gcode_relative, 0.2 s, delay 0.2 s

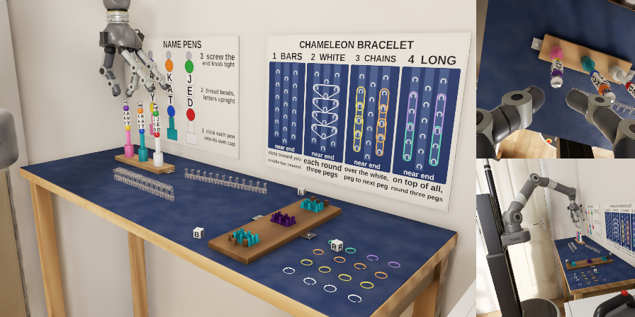R 640 267 210, 0 0 -100, 14 -99 0, 22, tips 0 -24 176, 30 123 158, 0 21 178, -30 123 158. Base. Camera -156 -706 336, 78 57 -26, 59 -81 0

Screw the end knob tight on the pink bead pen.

G91 G1 X-0.9 Y0.3 Z0.7 A-0.1 B-0.2 C23.8 S21.9
